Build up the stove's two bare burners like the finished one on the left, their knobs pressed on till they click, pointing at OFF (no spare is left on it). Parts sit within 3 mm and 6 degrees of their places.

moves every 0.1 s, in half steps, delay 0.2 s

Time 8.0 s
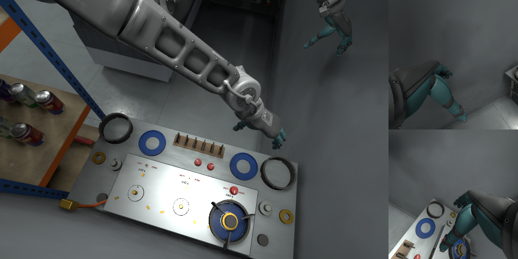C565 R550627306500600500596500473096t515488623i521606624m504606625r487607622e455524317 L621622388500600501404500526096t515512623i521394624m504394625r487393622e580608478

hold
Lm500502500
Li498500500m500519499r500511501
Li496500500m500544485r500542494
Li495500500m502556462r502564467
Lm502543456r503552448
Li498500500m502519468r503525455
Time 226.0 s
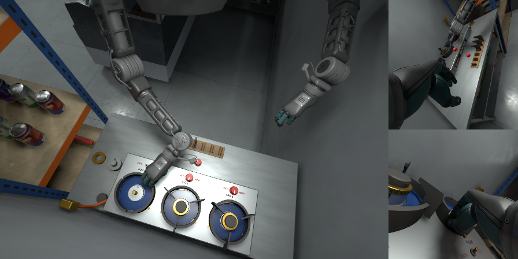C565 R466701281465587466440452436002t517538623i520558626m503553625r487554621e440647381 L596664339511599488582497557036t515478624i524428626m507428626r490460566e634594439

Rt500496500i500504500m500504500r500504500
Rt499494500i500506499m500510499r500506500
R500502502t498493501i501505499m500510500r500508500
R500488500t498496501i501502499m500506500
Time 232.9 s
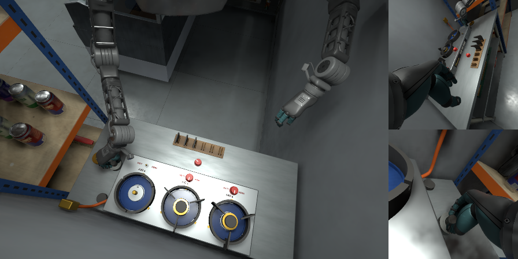C565 R418717305501600500410501457021t515528624i523563625m506564625r490540565e413654403 L596664339511599488582497557036t515478624i524428626m507428626r490460566e634594439

Rt502525491i498488496
Rm500488495r500500497
R500498500t502526491i498487496r500501497
R500490500t502527490i498487495 L498498498
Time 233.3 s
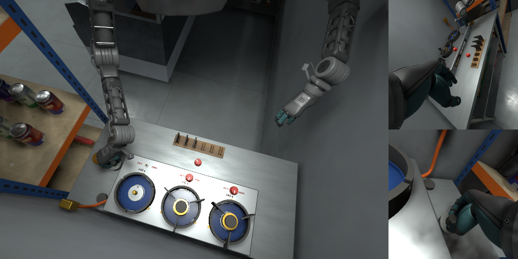C565 R418717305501600500410501457020t516529624i523562625m505564625r490540561e413654403 L596664339511599488582497557036t515478624i524428626m507428626r490460566e634594439

R500480500i498486495m500487494r500501497 L496496498
R498464498t503528489e488496499 L492496494
R498446498t503529489r500501498e486494499 L488494491502500500500
R500430498t503531488i498485495m500486494e488496499 L485490489502500502500
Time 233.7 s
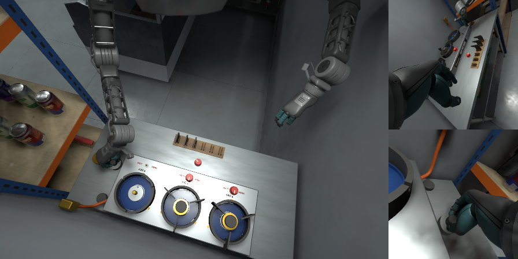C565 R418715305501600500410501457019t515528624i523562625m506564625r490541558e412654403 L596664338511599488582497557036t515478624i524428626m507428626r490460566e634593439

R502420500t504533486i497484494m500485493r500501499e488496497 L483488487502500502500
R500418500r500501499 L481488487502498500500
R502418494500502500500 L479486483504498500500
R513430485500504500500 L473484480
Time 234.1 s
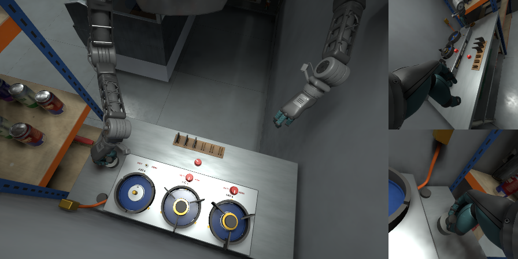C565 R418701305501600500410501457019t515529624i524562625m506564625r490542556e409653403 L593662336510599490582497557036t515478624i524428626m507428626r490460566e635589435

R524444473500504500500 L471480476504500502500
R541464458502506500500 L469480476504498502500
R553480443502510500500 L467480474504498502500
R564490432500512498500 L469480474504498500500
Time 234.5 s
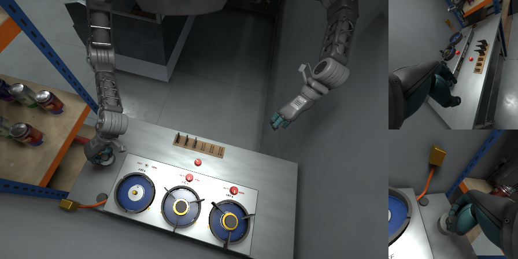C565 R420686302501600499409500458019t515529624i523562625m507564625r490543555e411652398 L587659332510599492582496558036t515478624i524428626m507428626r490460566e633599431

R568496426500514498500 L471480476504498500500
R570500426500514500500 L473482480504500502500
R568500426500512500500 L475484483504500502500
R562506436500510498500 L479486485
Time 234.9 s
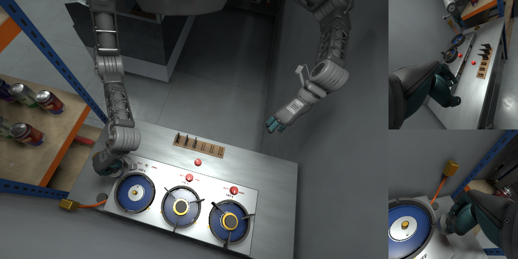C565 R433683288501600501406501467019t515529624i523562625m507564625r490543555e425648382 L580654327509599495581495559036t515478624i524428626m507428626r490460566e630607424

R551512447498508498500 L481488485502498500500
R536518464498506500500 L485492489
R521520477e512470471 L488494491502500502500
R509518490500502500500e495484482 L492496494
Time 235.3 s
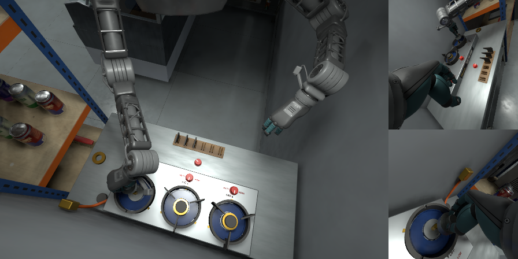C565 R447684274502600500403502475019t515529624i523562625m507564625r490543555e439637367 L576651323509600498581494559036t515478624i524428626m507428626r490460566e627612418

R500512498e492494492 L494496496
R500506500
hold
hold
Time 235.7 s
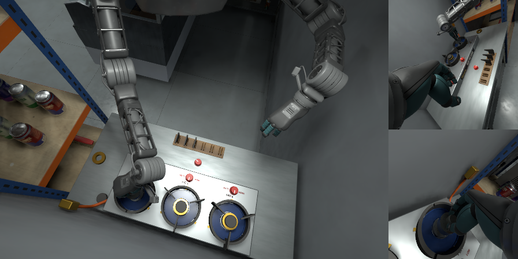C565 R449688271501600500403501477019t515529624i523562625m507564625r490543555e440633362 L573650322508600499581495559036t515478624i524428626m507428626r490460566e626613416

hold
hold
R498504500498508500500
R496508502496514500500
R496508500496510500500
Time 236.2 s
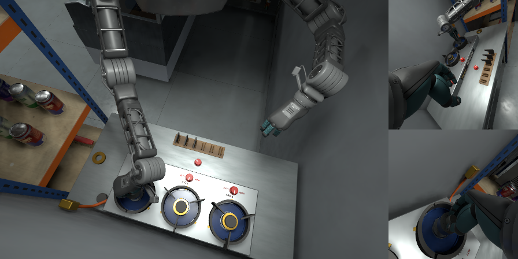C565 R450688271501600500403501477019t515529624i523562625m507564625r490543555e440632362 L574650322508600499581495559036t515478624i524428626m507428626r490460566e626613416

R498510500
R500510500
R500510500
R500510500
